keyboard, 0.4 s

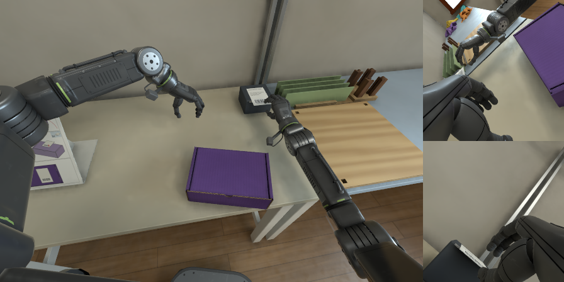R 216 464 551, -19 55 81, -14 -84 53, 24, tips 13 21 104, 18 58 105, 4 58 105, -10 58 102, -23 60 91. L -76 411 449, -5 100 -1, -98 -5 -17, 47, tips 13 -9 104, 18 -69 105, 4 -69 105, -10 -70 102, -23 -72 92. Base. Head 5 50. Camera 1378, 0 77 63, 100 0 0

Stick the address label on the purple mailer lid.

R> a1 f6 w1 e1
